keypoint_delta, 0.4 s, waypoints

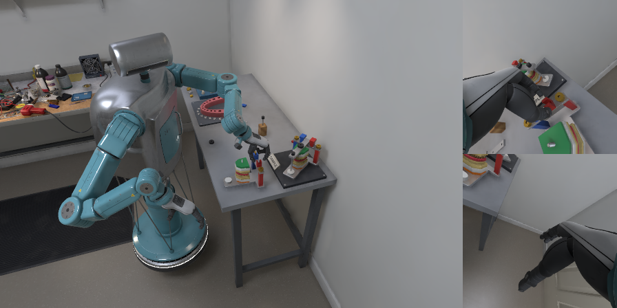R -197 851 640, -9 100 2, 98 9 -17, 96, tips 15 -12 123, 21 106 124, 4 106 125. L 88 821 931, 0 100 0, -98 0 -22, 18, tips 15 -23 124, 15 -70 125, 7 -43 71. Base. Camera 963, -2 65 76, 100 4 0

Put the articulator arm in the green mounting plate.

R500500500 L500496500495500499504500501t500504501i500495501m499499507
